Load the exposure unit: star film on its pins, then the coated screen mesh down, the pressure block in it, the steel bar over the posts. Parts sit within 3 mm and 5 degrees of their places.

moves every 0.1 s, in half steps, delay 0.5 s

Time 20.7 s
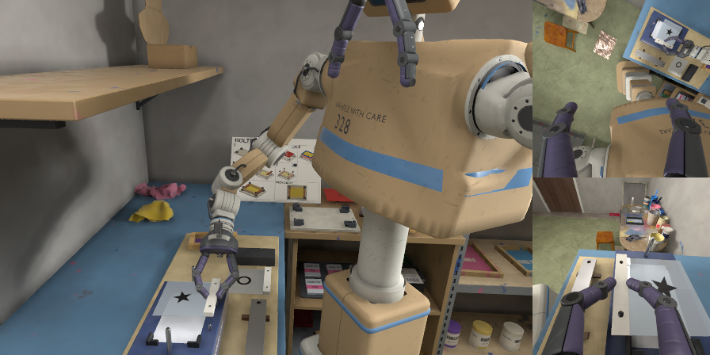C519 R473628420496556417400498504013t500485645i500515646e502572524 L532504371500600500461500592126t500575646i500426647e575444346

R497506501
R496510503500502500500
R496518503499504502500
R496522503499504502500
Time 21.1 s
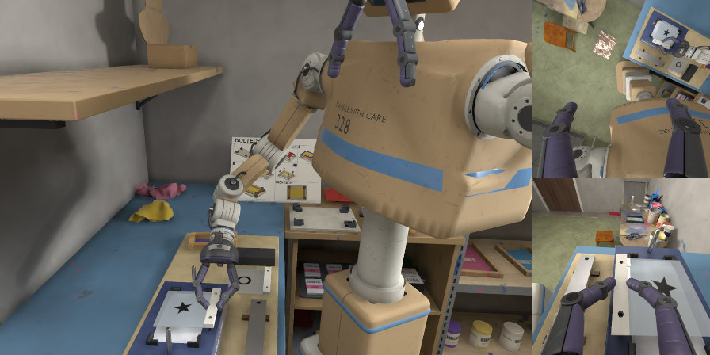C519 R473633419496556418400498504014t500484646i500515646e503574521 L532504371500600500461500592126t500575646i500426647e575444346

R497524501
R497524501
R497524501t500509496i500487495
Rt500503499i500495499
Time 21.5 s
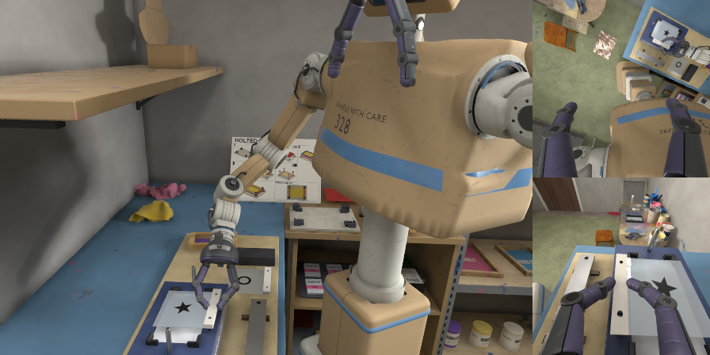C519 R473634419494556418400498505014t500484646i500515646e504574521 L532504371500600500461500592126t500575646i500426647e575444346

R497508501t500499500i500501500
R497506501t500497500i500503500
Rt500495500i500505500
Rt500493500i500508500
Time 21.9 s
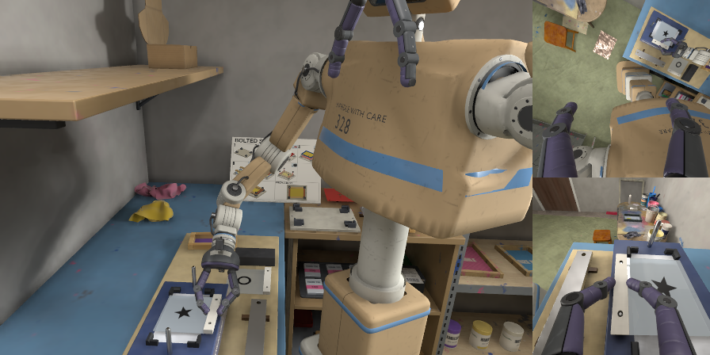C519 R473638419493556417400497507014t500484646i500515646e505575520 L532504371500600500461500592126t500575646i500426647e575444346

Rt500496500i500509500
Ri500508500
Ri500506501
hold
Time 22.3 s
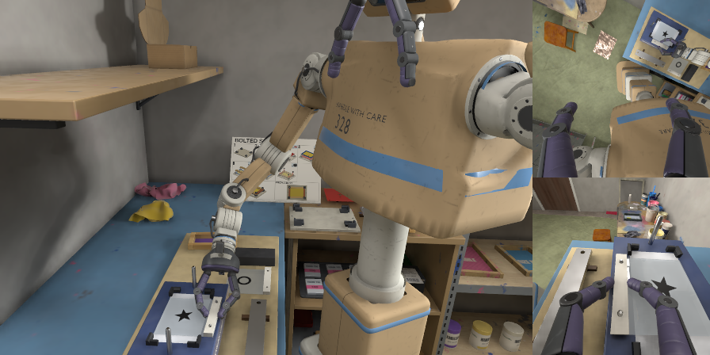C519 R473639419493556417400497507019t500481646i500517646e505576519 L532504371500600500461500592126t500575646i500426647e575444346

Ri500503501
hold
hold
R495486502i500501501
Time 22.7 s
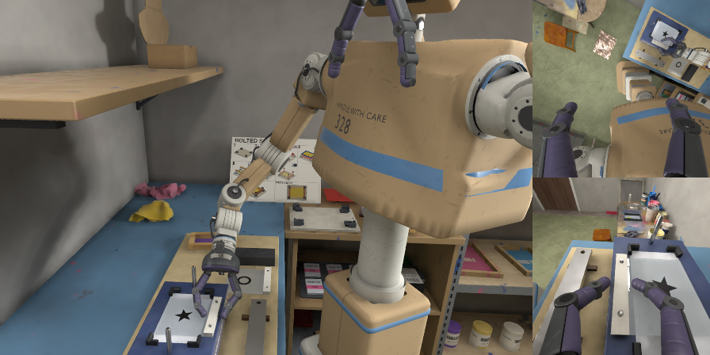C519 R473639419493556418400497507031t500476646i500523646e505576519 L532504371500600500461500592126t500575646i500426647e575444346

R494464506e501492519
R496444520500506500500i500498500e507484541
R496432541498514499500i500499499
R494440570499524497500t500504499i500493498
R492462594499532497500t500501500i500497500
R491484607498538499500t500504499i500494499
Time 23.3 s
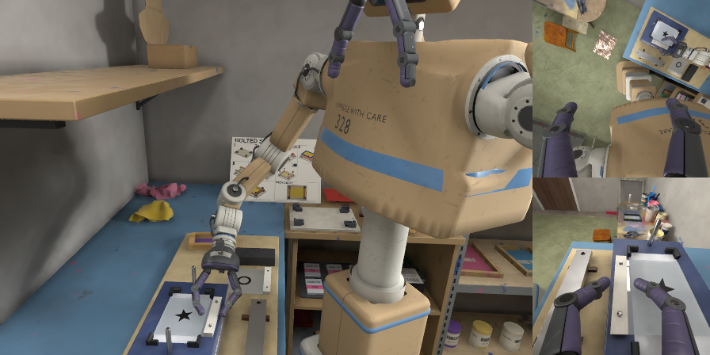C519 R473637420493556418400497507034t500476646i500526647e505575520 L532504371500600500461500592126t500575646i500426647e575444346

R490502609498538499500t500499500i500501500
R488514610498540499500i500501500
R488520610499540497500
R489524612501540498500
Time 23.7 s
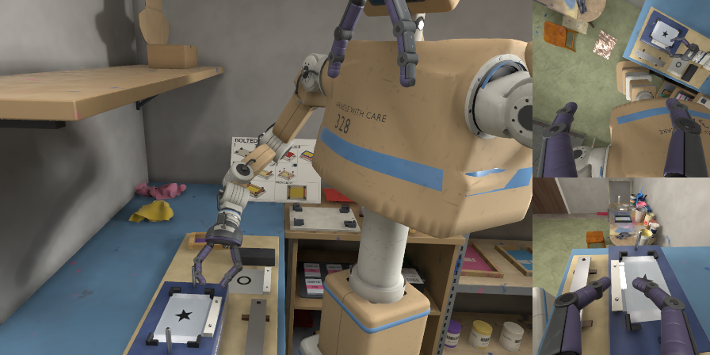C519 R472624431483557420402498520028t500478646i500523646e507570533 L532504371500600500461500592126t500575646i500426647e575444346

R489526612500540500500
R489526611500540500500e556476522
R489526611502540501500
R489528612503540499500
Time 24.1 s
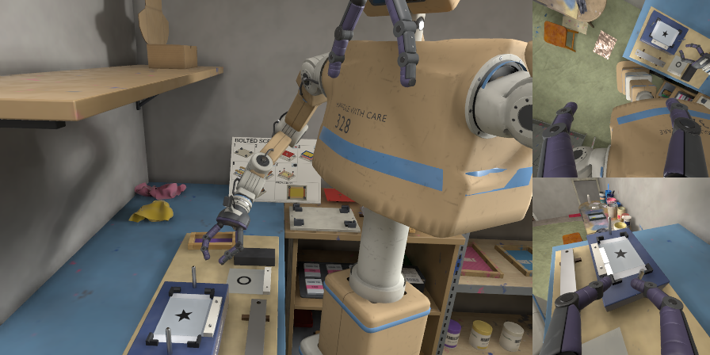C519 R470624457460557429413500549028t500478646i500522646e522559551 L532504371500600500461500592126t500575646i500426647e575444346

R488528614501542498500
R489528612501542498500
R489528612503540499500
R489528608502540501500
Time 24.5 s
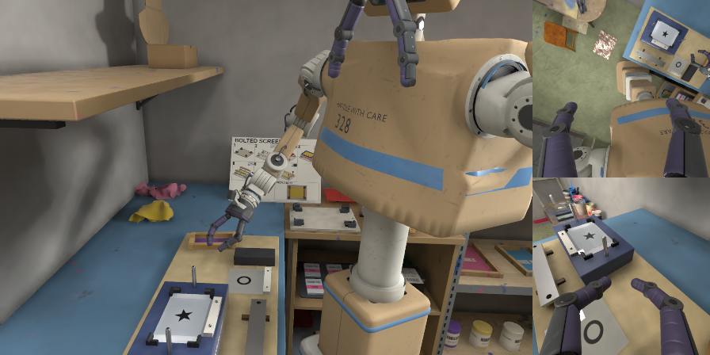C519 R468628480442558443430500571028t500477646i500522646e532553557 L532504371500600500461500592126t500575646i500426647e575444346

R490526606500538500500e540502494
R491528604501538498500
R488528596503534499500
R490528588503532499500
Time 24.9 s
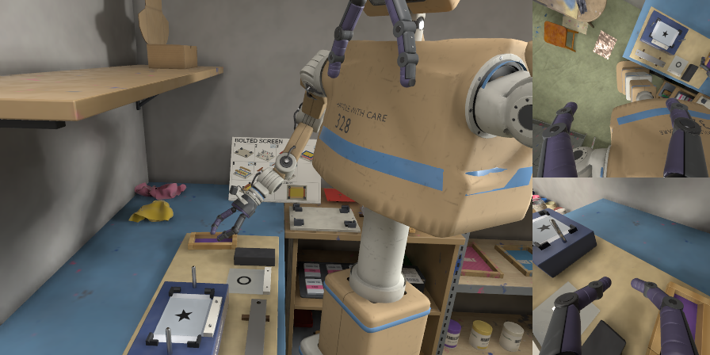C519 R466632504429559462453501588028t500477646i500522646e540550558 L532504371500600500461500592126t500575646i500426647e575444346

R492528578501528498500
R492528560501522498500
R494524536501514498500
R495516518
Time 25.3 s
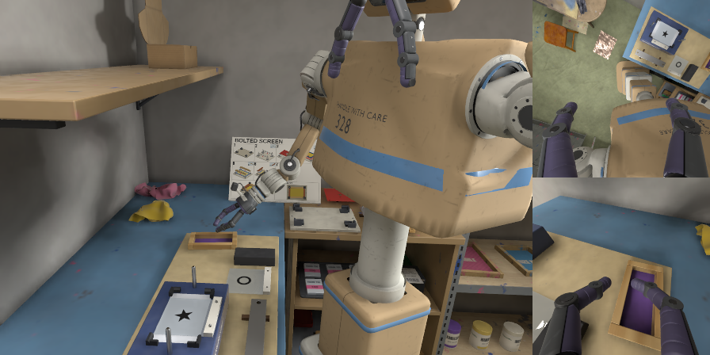C519 R464637526422560482478501597028t500477646i500522646e544552557 L532504371500600500461500592126t500575646i500426647e575444346

hold
hold
hold
hold
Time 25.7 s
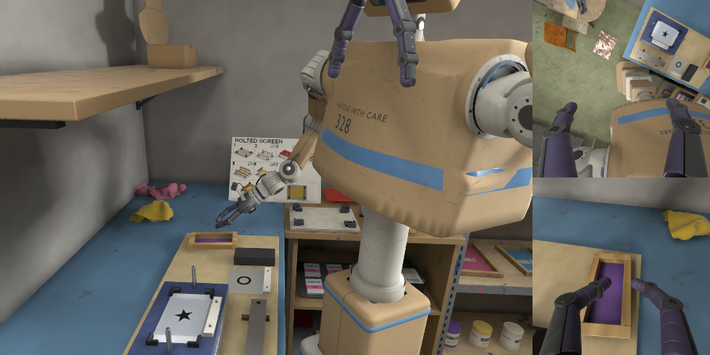C519 R463641538420560493492501600028t500477646i500522646e546554555 L532504371500600500461500592126t500575646i500426647e575444346

hold
R497508501
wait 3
R487518502
R480534503500502500500
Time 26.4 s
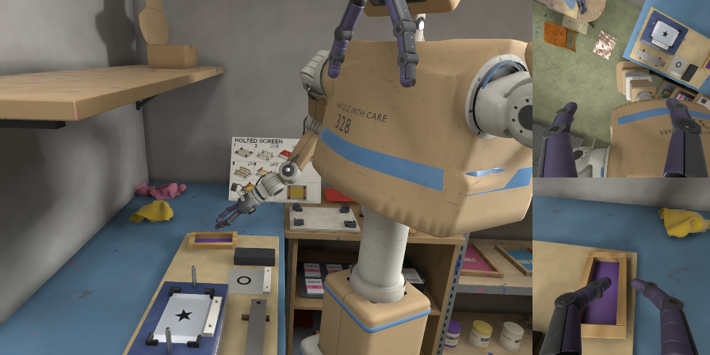C519 R463642539421561495494500600028t500477646i500522646e546555554 L532504371500600500461500592126t500575646i500426647e575444346

R480542503
R483544502
R487538502
R494532503t500504501i500496501
R497522501
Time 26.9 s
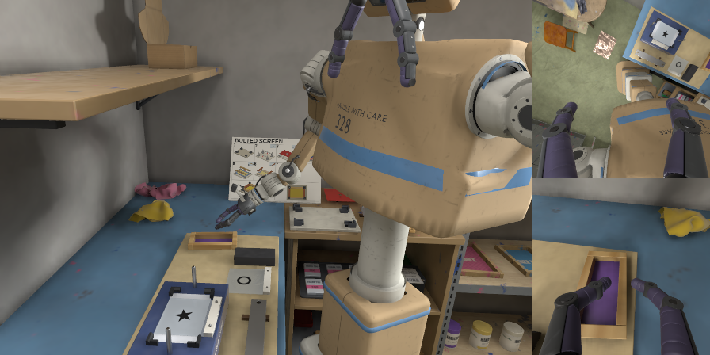C519 R462643539420560495494500600028t500477646i500522646e545556553 L532504371500600500461500592126t500575646i500426647e575444346

R497512501t500504500i500495500
Rt500506500i500494500
Rt500506500i500494500
Rt500505500i500495500
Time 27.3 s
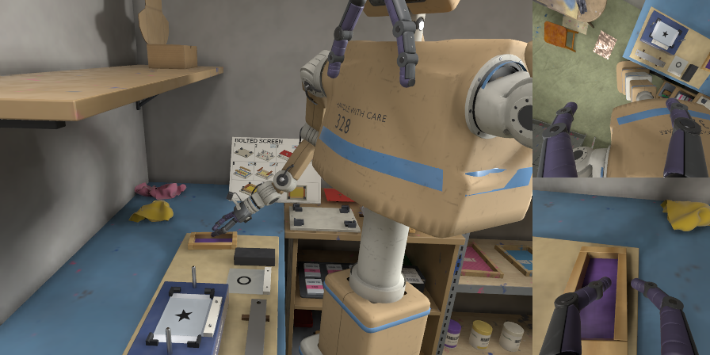C519 R459651539420560496495500600028t500477646i500522646e543563548 L532504371500600500461500592126t500575646i500426647e575444346

Rt500503500i500500499
R496504503t500510496i500485494
R497490501t500519490i500472485e515478518
R496470498500498500500t500525486i500463478
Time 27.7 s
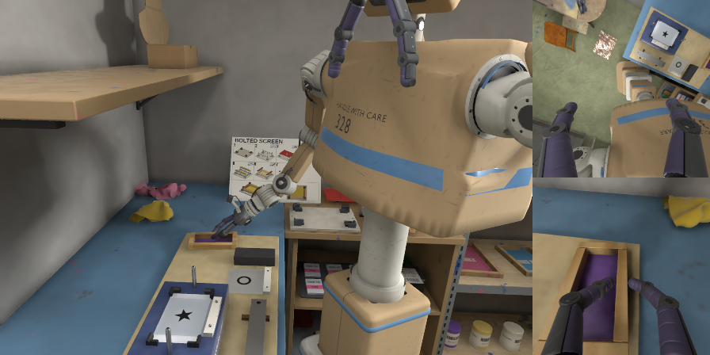C519 R459653539420560496495500600018t500483646i500517647e542565547 L532504371500600500461500592126t500575646i500426647e575444346

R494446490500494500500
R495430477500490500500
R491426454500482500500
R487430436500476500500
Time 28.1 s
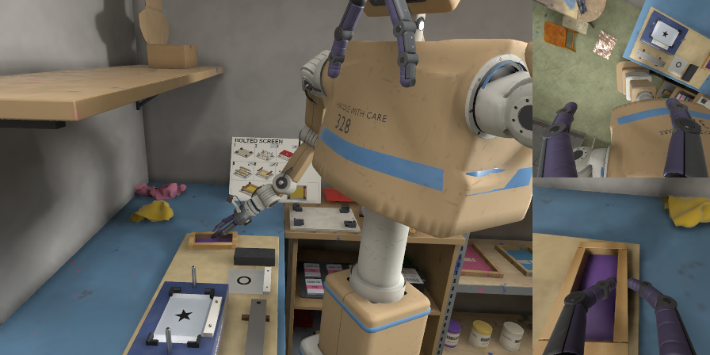C519 R459651539420561496495500600010t500487646i500514646e542563548 L532504371500600500461500592126t500575646i500426647e575444346

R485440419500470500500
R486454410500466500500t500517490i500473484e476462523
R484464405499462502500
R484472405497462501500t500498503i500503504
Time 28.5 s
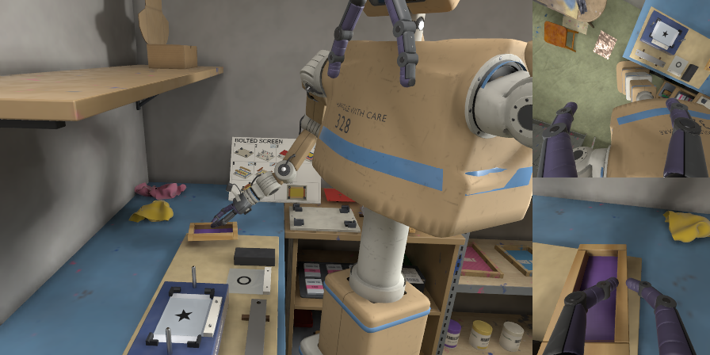C519 R459637534421561491488500599009t500488646i500514646e543552557 L532504371500600500461500592126t500575646i500426647e575444346

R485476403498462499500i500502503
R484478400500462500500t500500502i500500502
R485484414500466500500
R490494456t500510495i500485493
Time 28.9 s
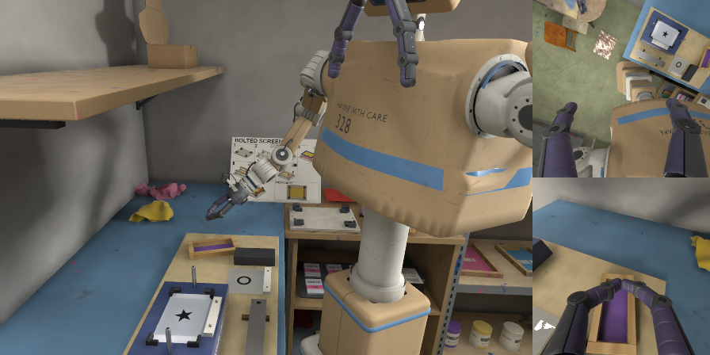C519 R457625514425561473465499594000t500495643i500505643e536545562 L532504371500600500461500592126t500575646i500426647e575444346

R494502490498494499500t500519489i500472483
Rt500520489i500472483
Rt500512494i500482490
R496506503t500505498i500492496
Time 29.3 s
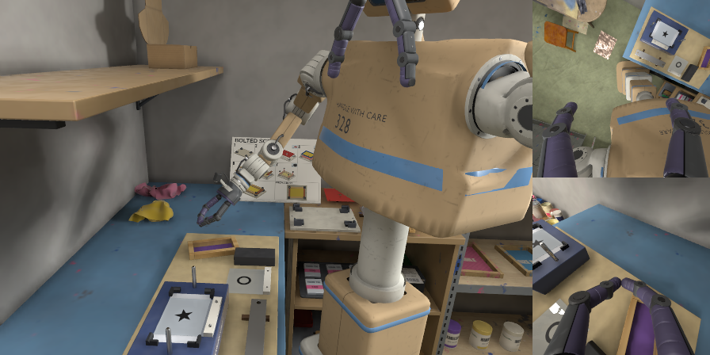C519 R454620494435561455442499582000t500493646i500507646e527545561 L532504371500600500461500592126t500575646i500426647e575444346

R495506504t500501499i500496498
R500512516500504500500t500496499i500502499
R503520531500510500500t500487500i500512501 L495500502
R509530550500516500500t500483501i500518502
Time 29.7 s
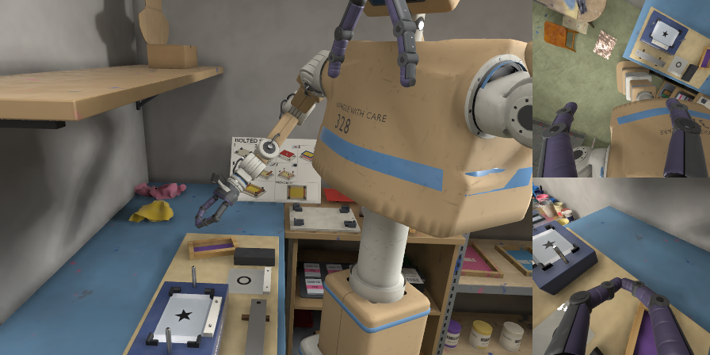C519 R454620492436561453440500580000t500495645i500505645e526545561 L532504371500600500461500592126t500575646i500426647e575444346

R512540566500520500500
R513548576500524500500t500494500i500509500
R514550578500524500500t500499500i500503500
R515550577500524500500
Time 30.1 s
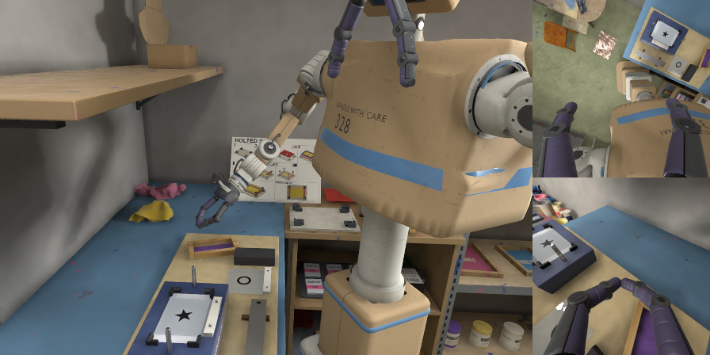C519 R455621494435561454442500581000t500491645i500507645e527545561 L532504371500600500461500592126t500575646i500426647e575444346

R515550572500522500500i500499500
R512548566500520500500
R510544556501518498500t500501500
R506536540501512498500
